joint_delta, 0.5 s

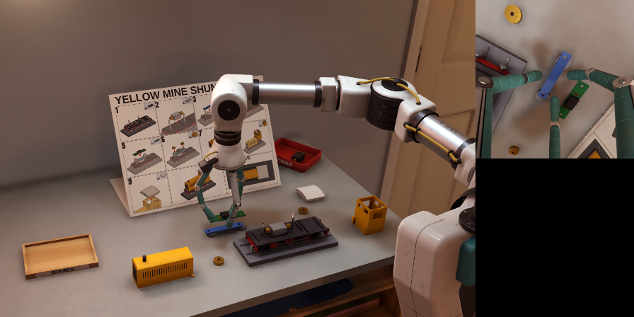R joints 103 8 -95 66 -83 90 -113, 603 92 43, -1 -1 -100, 99 -16 -1, 43, tips 0 -28 200, 24 14 199, -24 14 199. Torso joints 263. Camera -419 768 878, 72 -50 -48, -54 -84 5

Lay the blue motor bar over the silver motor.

R492501496502492488501499t500503500i498499500m502499500
